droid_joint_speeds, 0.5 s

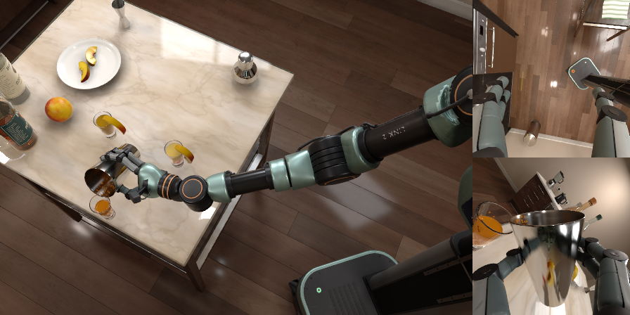R joints 27 12 50 102 28 -55, 729 -484 124, 79 -58 -19, -17 -51 84, 66, tips 0 -44 145, 12 40 147, -12 39 147. L joints 40 116 134 -51 90 -91, 307 329 517, 24 -8 -97, -64 -76 -9, 126, tips 0 75 145, 12 -74 147, -12 -74 147. Torso joints 927. Camera 561 -21 1039, -14 -41 -90, -96 29 1

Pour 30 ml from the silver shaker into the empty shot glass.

[-0.11, 0.04, 0.19, 0.12, 0.02, 0.08, 0.59, 0.000, 0.000, 0.000, 0.000, 0.000, 0.000, 0.000, 0.000, 0.000, 0.00, 0.00, 0.00, 0.00, 0.00, 0.00, 0.00, 0.000, 0.000, 0.000, 0.000, 0.000, 0.000, 0.000, 0.000, 0.000, 0.000]
